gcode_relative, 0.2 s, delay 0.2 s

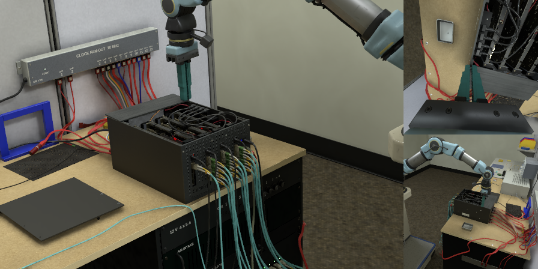R 286 -773 159, 0 0 -100, 100 9 0, 4. Camera 1373 496 720, -62 -69 -37, -73 68 -6

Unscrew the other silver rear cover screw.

G91 G1 X0.0 Y0.0 Z0.0 A0.3 B0.0 C18.8 S0.0
